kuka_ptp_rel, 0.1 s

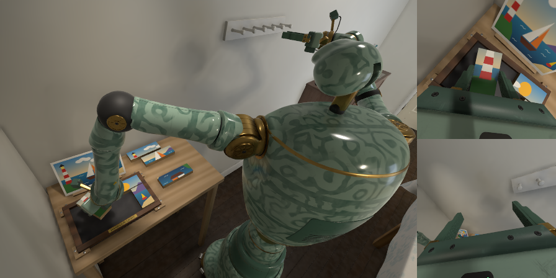R joints 87 32 -42 121 -134 66 25, 440 -1 627, 54 84 -7, 82 -55 -16, 110. L joints 9 111 -98 101 -40 -33 27, 79 720 86, 31 48 -82, 86 -51 2, 54. Torso joints 424. Camera -378 422 827, 73 -16 -66, -11 -99 11

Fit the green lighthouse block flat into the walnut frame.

R: PTP_REL {A1 0.04, A2 -0.04, A3 -0.03, A4 0.01, A5 -0.06, A6 0.03, A7 0.04}
L: PTP_REL {A1 0.73, A2 -2.28, A3 -4.74, A4 -5.98, A5 -11.90, A6 -5.00, A7 9.68}
L: GRIP(43.7)
